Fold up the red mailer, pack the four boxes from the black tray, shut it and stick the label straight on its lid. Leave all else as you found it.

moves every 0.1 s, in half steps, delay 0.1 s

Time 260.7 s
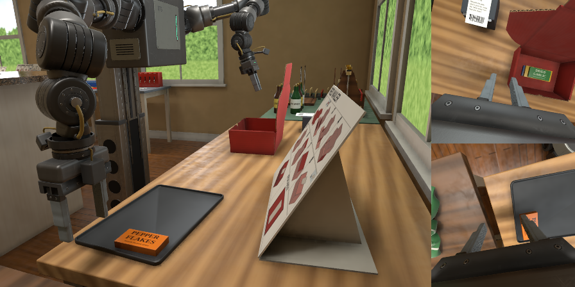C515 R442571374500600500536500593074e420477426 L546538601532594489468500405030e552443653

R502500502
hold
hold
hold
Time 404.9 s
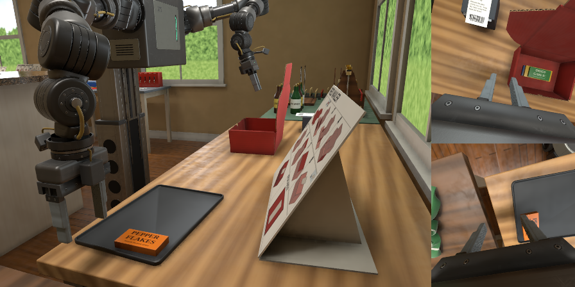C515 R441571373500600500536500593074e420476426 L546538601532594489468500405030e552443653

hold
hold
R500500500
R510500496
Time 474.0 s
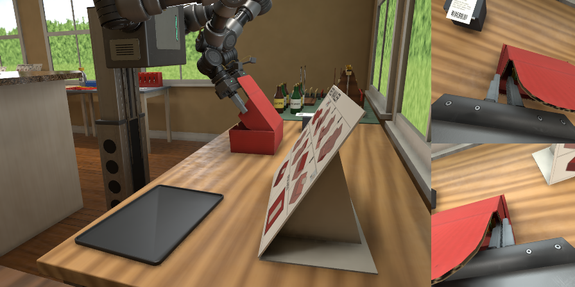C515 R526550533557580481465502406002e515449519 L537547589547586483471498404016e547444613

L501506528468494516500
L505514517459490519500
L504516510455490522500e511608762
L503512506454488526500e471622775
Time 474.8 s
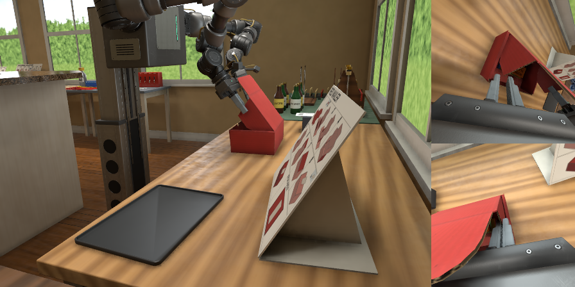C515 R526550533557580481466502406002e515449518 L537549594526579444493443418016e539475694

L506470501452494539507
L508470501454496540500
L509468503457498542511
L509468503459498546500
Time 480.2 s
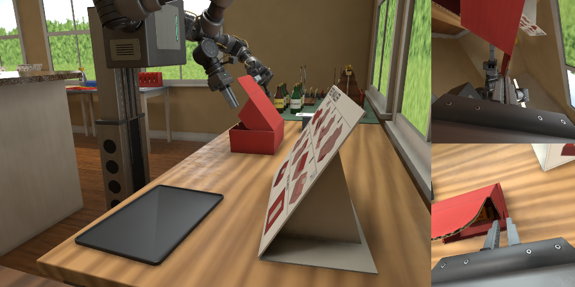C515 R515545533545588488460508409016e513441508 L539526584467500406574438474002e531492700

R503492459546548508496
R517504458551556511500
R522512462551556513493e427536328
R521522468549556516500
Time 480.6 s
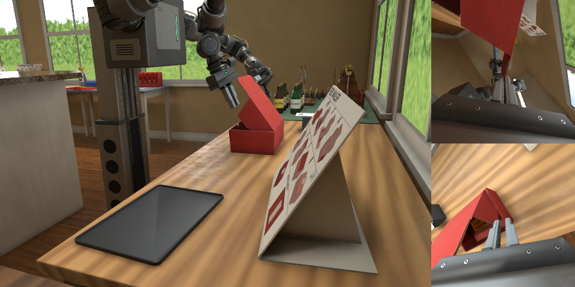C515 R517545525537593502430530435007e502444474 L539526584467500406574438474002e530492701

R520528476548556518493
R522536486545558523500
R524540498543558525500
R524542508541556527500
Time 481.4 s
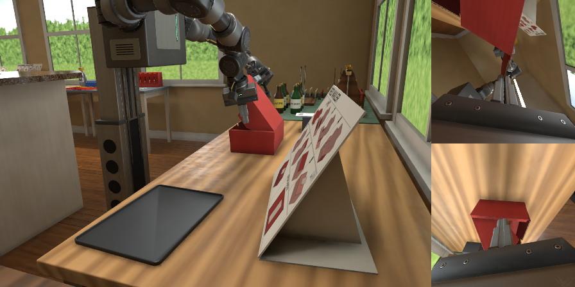C515 R526560525518592535403511520000e488466453 L539526584467500406574438474002e530492700

R512542524518528519500
R505536519510514510500
R501530506 L498504500497500494500
L489514504488500466500
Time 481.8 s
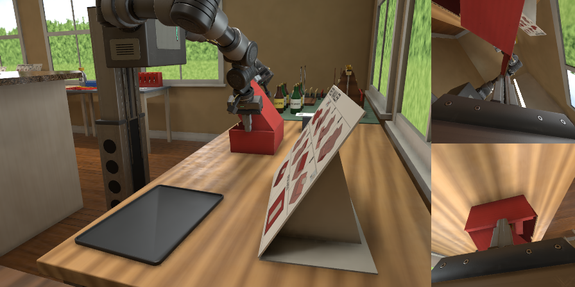C515 R527567528514590540406499533000e489474454 L539526584467500406573437474002e530492700

R500506498 L479526508476500435500
L475536508471502418500e502504498
R500506498498500500500 L479538508469502414500e505504493
L487542504468500412500e506508489
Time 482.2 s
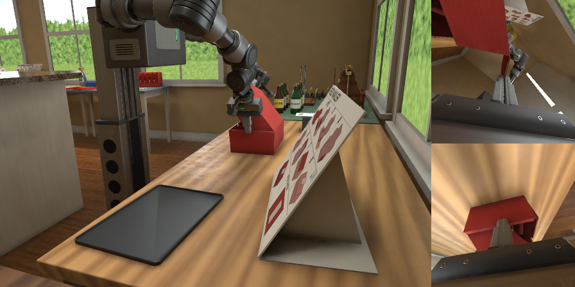C515 R527567528514590541406500534000e488474454 L534532586467500406535407488002e530493700

L490542502468500412500
L496544501469500414500
L500544498468500412500
L504544497471500414500
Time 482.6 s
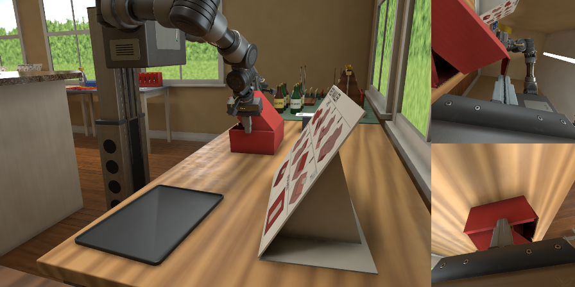C515 R527567528514590541406500534000e489474454 L533541586467499406477403509002e531496698

L508542497471500414500
L508544497471500414500e513514471
L506548497471500416500e513516469
L502552498472500420500e511522468
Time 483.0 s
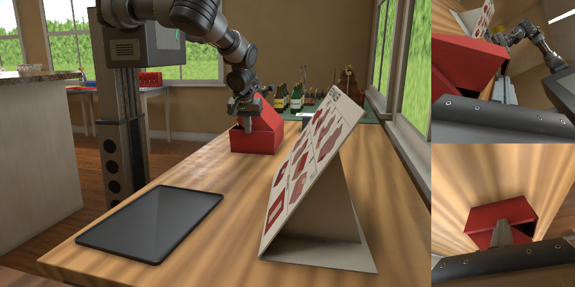C515 R527567528514590541406500534000e489474454 L534549586467500406428436526002e533499692

L498558498475500427500
L492560501479500441500
L488556502485500458500
L488536502493500485500
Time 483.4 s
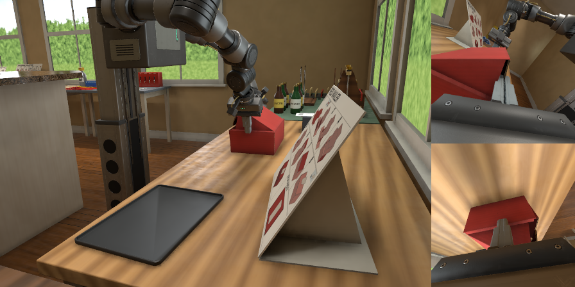C515 R527567528514590541406500534000e489474454 L533560587466500406409474532002e533505687

R498498500 L488516502501500506500
R498474500 L492502501504500510500
R499440504498500500500e506452501
R493404517492500501500e518422511
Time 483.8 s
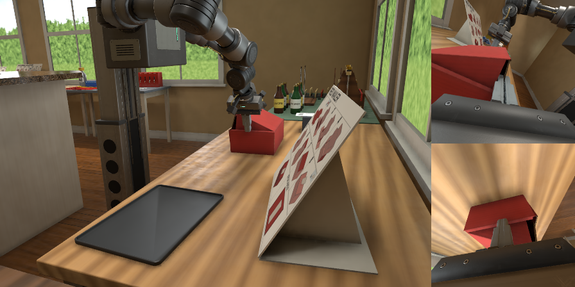C515 R527562528514591540406500534000e489470454 L531562587467500406409472532002e532507687

R491396540490500504500e533412535
R502432569492500503500 L498502500
R514484581 L500502500500500502514
R514518569498498500500 L500502500500500502507
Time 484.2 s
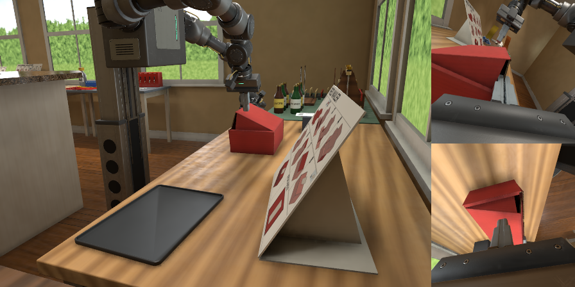C515 R527549540513593536406500534000e497460463 L531562587467500406409472532002e532507687

R505526542
R497518517
hold
hold
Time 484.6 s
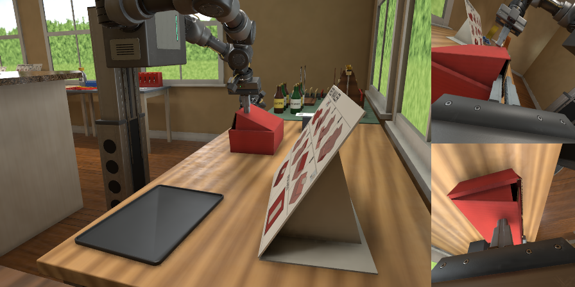C515 R528552545513593535406500533000e500462468 L531563587467500406410471532007e532507687

hold
hold
hold
L507500517
R500504500 L514500536
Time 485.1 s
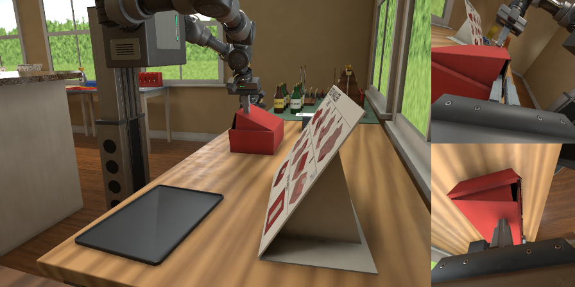C515 R528552545513593535406500533000e500463467 L531562587467500406410471532007e532507688

R494516501 L520500553
R490530504 L520496555
R487544504 L513474538
R490544504 L504446522
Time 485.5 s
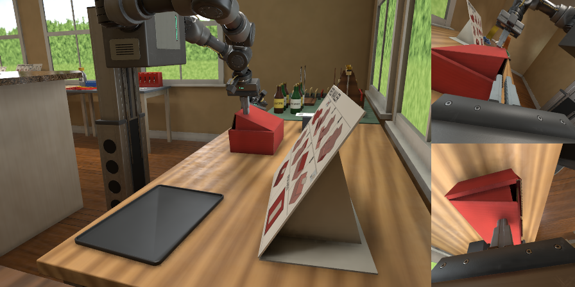C515 R527556546513593535406500533000e500466468 L534562597467500406410471532007e530504693

R494542501 L488426526
R496540501e501528504 L479428540
R498534500e501522504 L482452536
R498526500e500516502
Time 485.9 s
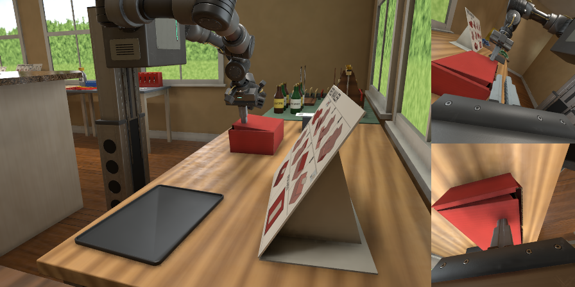C515 R525564546513593535406500533000e500472468 L532549603467500406410471531007e528492703

R500516500e500512502
R500504500e502498502
R498474498
R493444497
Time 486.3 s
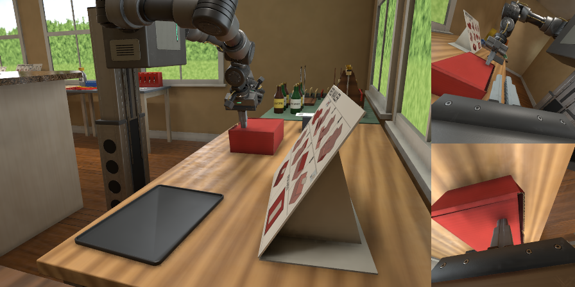C515 R525566546513593535406500533000e501472469 L532548604467500406410471532007e528492703

R474426488
R458426481
R464452482
R484480491
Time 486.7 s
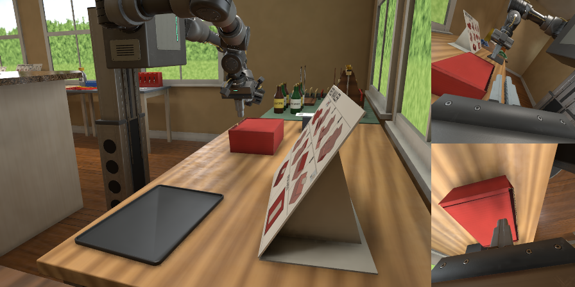C515 R520552543513593535406501533000e497462463 L532548604467500406410471532007e528492703

R496498499
hold
hold
hold
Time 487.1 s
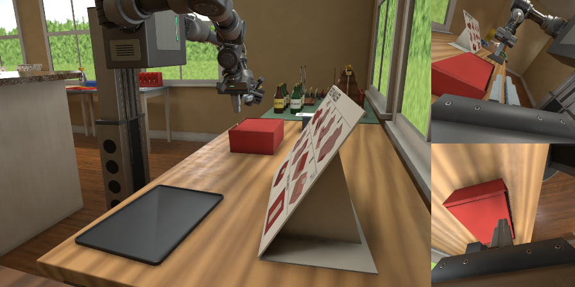C515 R519552543513593535406500533000e497462463 L532548604467500406410471532007e528492703

L527500514503494508500
L555504525509488517507
L571506532514476532500
L568506529516466544506
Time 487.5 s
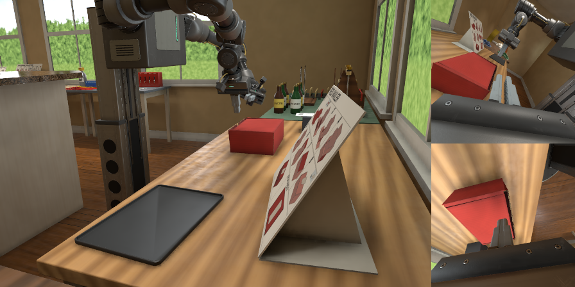C515 R519551543513593535406500533000e497462463 L538548607472501404411463526014e526493706

L561504526515460550500e472500527
L561504526513458551505
L561504526509458551500
L564506527505458552506
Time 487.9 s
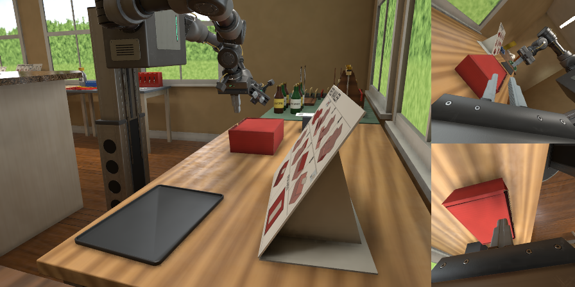C515 R519551543513593535406500533000e497462463 L551549612497505400425434499024e520493711

L564504527501458553500
L564504529497456553500
L562504528495456552500
L560506530491454550500
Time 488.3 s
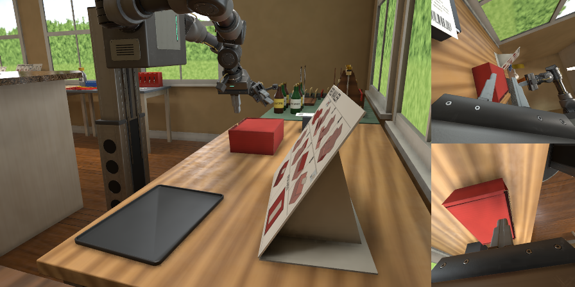C515 R519552543513593535406500533000e497462463 L564550618523509403457412482030e516494714

L560504530488454549500
L560506532484454547500
L562504530479454544500
L560508528479456542500
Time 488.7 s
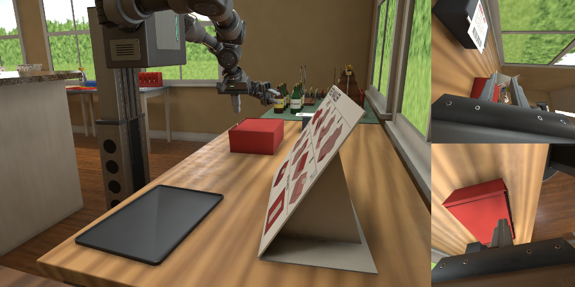C515 R519551543513593535406500533000e497462463 L576551624548513413494402483030e513495716

L556514519483466531500
L548520508489478518500
L530518499494488509500
hold
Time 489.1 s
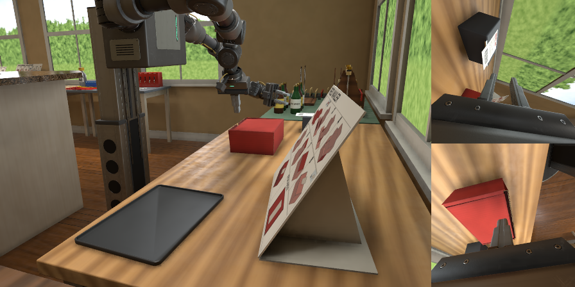C515 R519551543513593535406500533000e497462463 L586554627563514423516401494030e514499713

hold
hold
hold
hold
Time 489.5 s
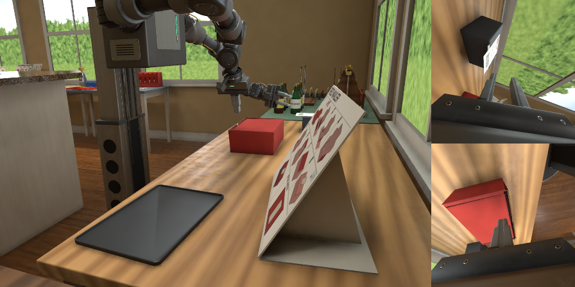C515 R519551543513593535406500533000e497462463 L587555627564514424517402495030e514499713

L506528497e513514481
L509556492e515534467
L515564481500502500500
L520556476500502500492
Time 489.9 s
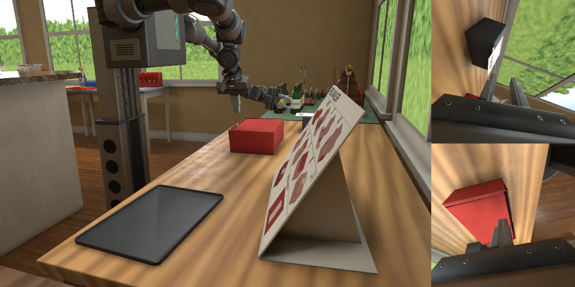C515 R519551543513593535406500533000e497462463 L588561626563515424517402495030e517505708

L523536472
L523524470502500500486
L523512472
L522506476
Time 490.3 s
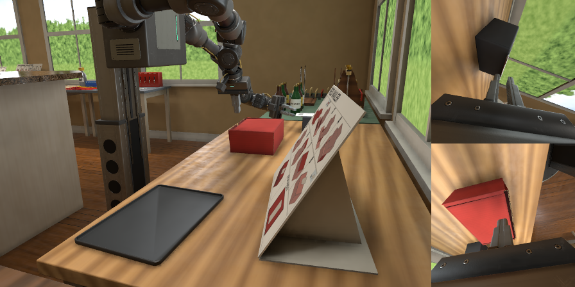C515 R519552543513593535406500533000e497462463 L593568621563514423516401495016e520510701

L511504484
hold
L500500498
L500498500500500500484
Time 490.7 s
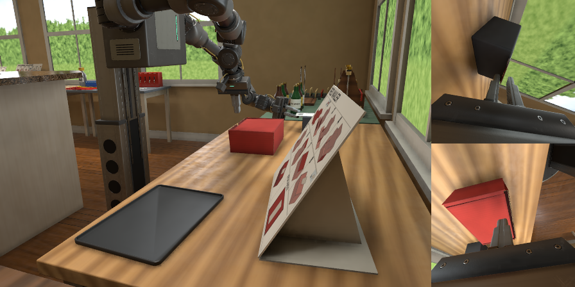C515 R519552543513593535406500533000e497462463 L595569618563515424516402494016e521511699

L500498500
hold
hold
hold
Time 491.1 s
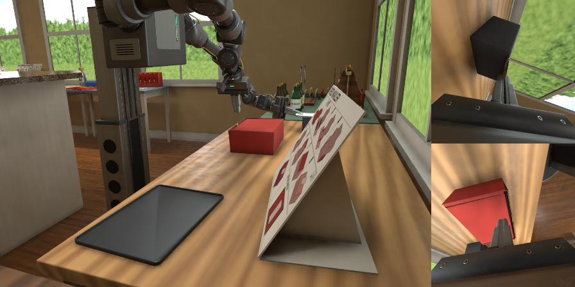C515 R519551543513593535406500533000e497462463 L595568618563514423516401495000e521511699

hold
R521496504490482492500 L500498498
R540492509483460485514 L501488496
R549490514474442478510e540458564 L505476493
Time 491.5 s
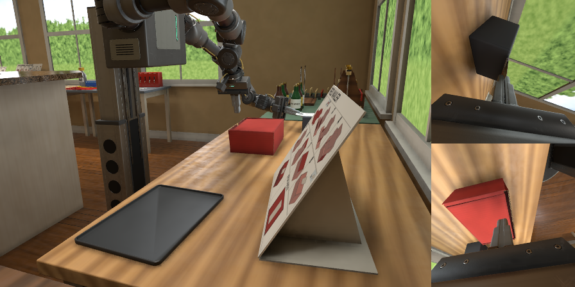C515 R521551543513593533404505526000e500460467 L595568618563514424516401494000e521510699

R546492510470436477516e539458570 L507468493
R546490508468432477500e535452571 L506460491
R546490506468432481514 L501458496500500500500
R544490507469430483500 L496452503
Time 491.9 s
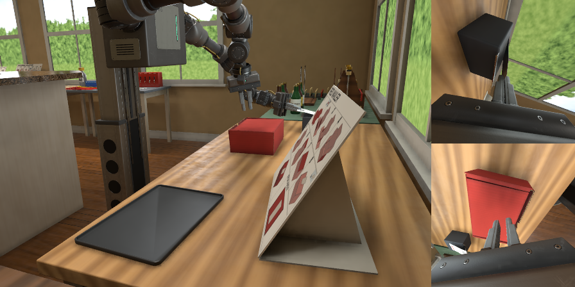C515 R531549545515597520404520480023e507451481 L596562616563515424516401495000e522506702

R542490509467430487500 L487452508
R544490510468430489500 L472454489
R544490510466430492500e518464582 L453460462
R544490507466430494500e515464583 L429474433500502500500e502498498
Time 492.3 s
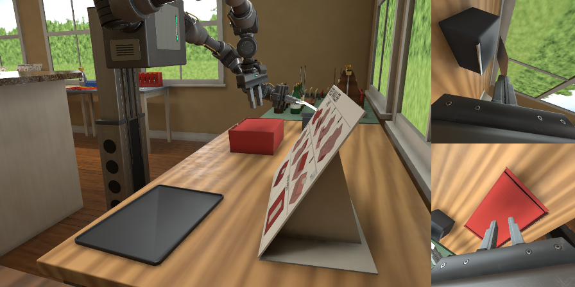C515 R539548547517598507427517434024e511445495 L592553616563515424516401495000e520501707

R546488506467432496500 L411480412e505514485
R546488508473446499500 L402488402
R544488510482462499500 L399492400500502500500
R530492509 L397496400
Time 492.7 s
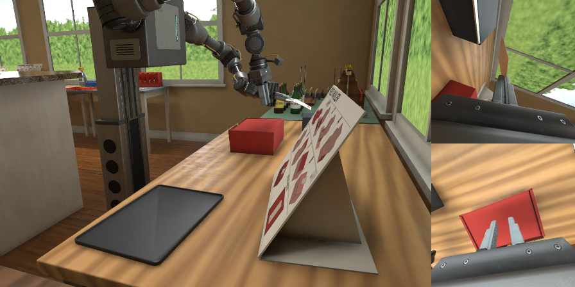C515 R548545549519598494461502408024e513441510 L575549599563515423516402494000e521506702

R513496504498494498500 L397498400e500566443
L396500405500502500500e495574434
L392504407e483582428
R498500500500500500500 L388508416498502500500e467588427
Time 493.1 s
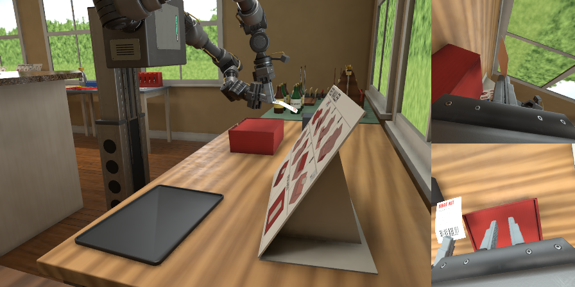C515 R551545550520598493466500406024e513440511 L555549579561515423517402494000e520521690

L385506425e453590427
L390506438e446584432
L406506448500502498500e443572441
R500500498 L437512456e459552452
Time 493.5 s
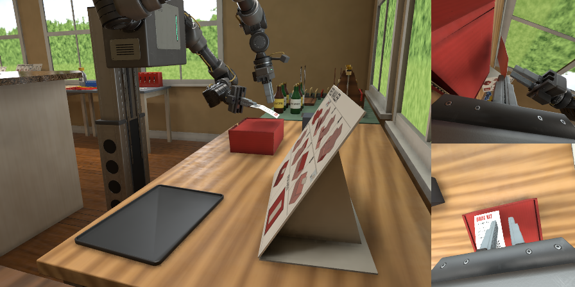C515 R551545550520598493466500406024e513440511 L533550565561515422517402494000e510537676

L469520465500500500500e475532464
L491516481e490514477
hold
L500500500
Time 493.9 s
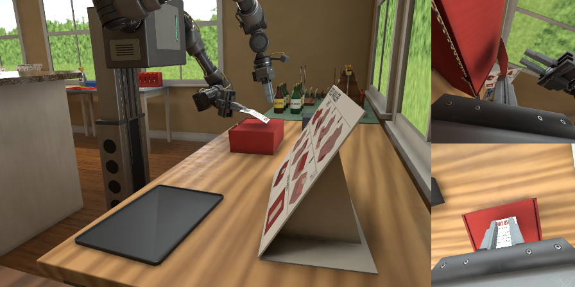C515 R551545550520598493466500406024e513440511 L527553560561515422516402494000e507541671

hold
hold
R500534498 L503516493
R498566498 L504534489
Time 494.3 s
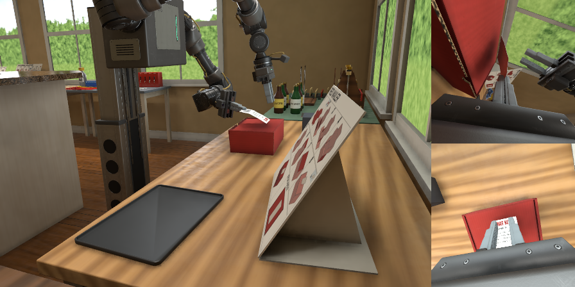C515 R551545550520598493466500406024e513442511 L527553560560515422516402494000e507541671

R498584498e514576498 L504542489
R502572498e510580490 L505538493
R500560498e505574485 L501532496
R498548500e503560491 L500526498e497504494
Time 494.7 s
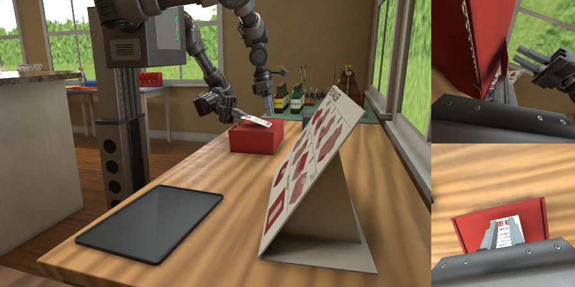C515 R551560549519598493466500406024e515457510 L528561558560514422516401494000e506543669

R498538500 L500516498
R500528500
R500520500
L498500500500500500514
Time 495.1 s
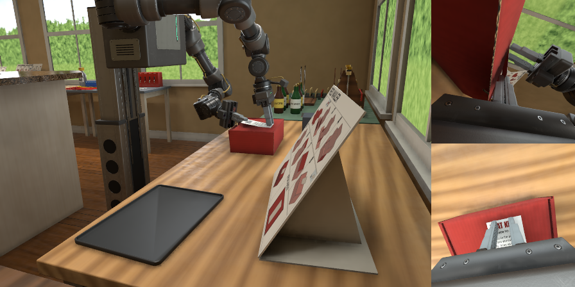C515 R551566549520598493466500406024e516462510 L528564557560515422516401494000e506543669

L498500500500500500510
hold
hold
hold
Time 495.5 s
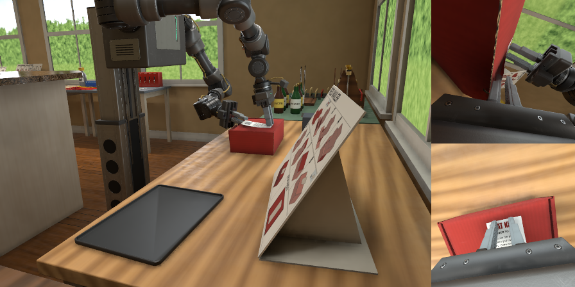C515 R551566549520598493466500406024e516462510 L528564557561514422516401494010e505543669

hold
L489496516
R498506502 L477492532
R489490504 L466476547503500508500
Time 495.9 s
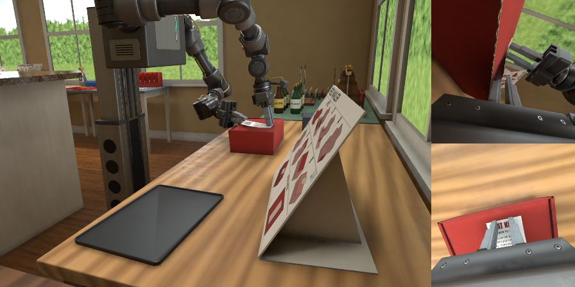C515 R551566549520598493466500406024e516462510 L527563559560515422516401494010e504543672

R475476510 L464460551504502513516
R458478515 L474454547501512516500
R447498520 L485458541496524513529
R460520515 L498460537494530511500e572406577
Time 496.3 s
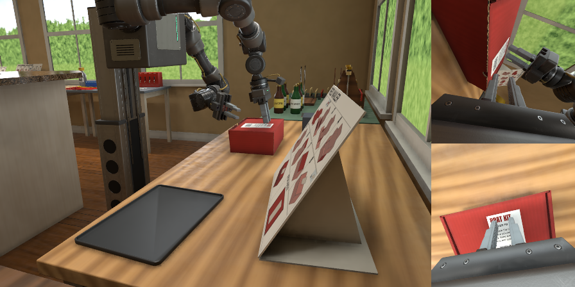C515 R545563551520598493466500406024e515460510 L520556568555521419524403492033e506536684

R485530507 L503462538494534513520
R498524500 L507462539494534513500
R498508500 L507466541496532513500
R488490502 L505478528497522509500
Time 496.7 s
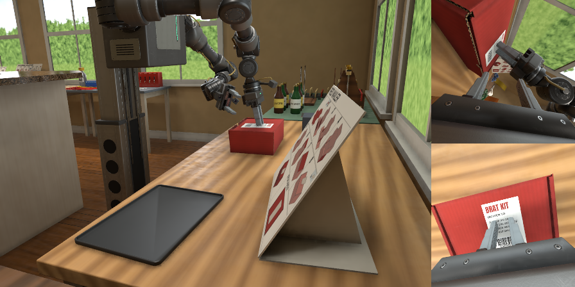C515 R542567553520598493466500406024e516462510 L521548576535521409530405490060e518515698

R475474508
R462476513
R448498517e501492516
R462522513e503514518
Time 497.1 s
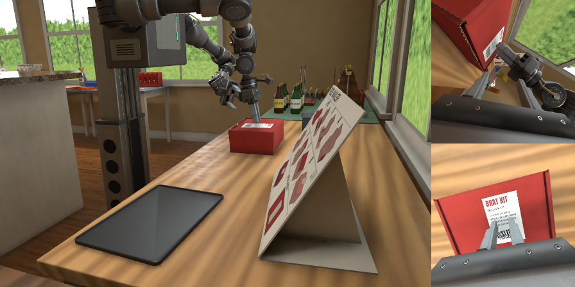C515 R536563555520598493466500406024e516460511 L521546579528521406532406488060e519511700

R483532507
R498524500
R500510498
R498486498
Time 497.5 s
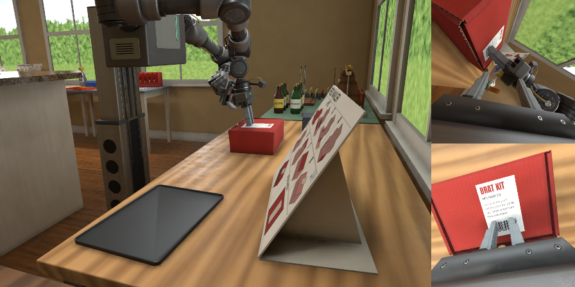C515 R533567556520598493466500406024e516462512 L521546579528521406532406488060e519511700

R497460496500498500513
R498432490
R490420477500500500525
R482420456
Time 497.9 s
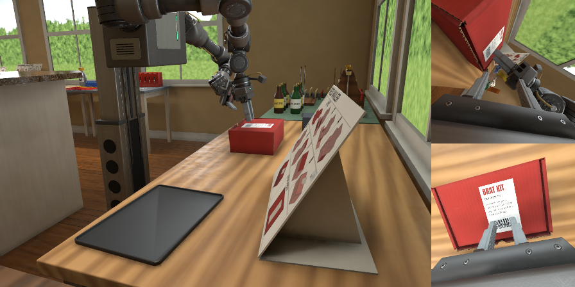C515 R532558555520598493466500406044e515454509 L521546579528521406532406488060e519511700

R476430435500500502511
R472446420e472442424
R472460420e470454424
R480476445
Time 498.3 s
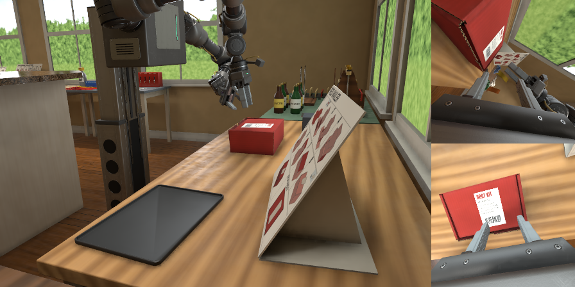C515 R527545542520598493466500406060e510442495 L521546579528521406532406488060e519511700

hold
hold
hold
R500500500
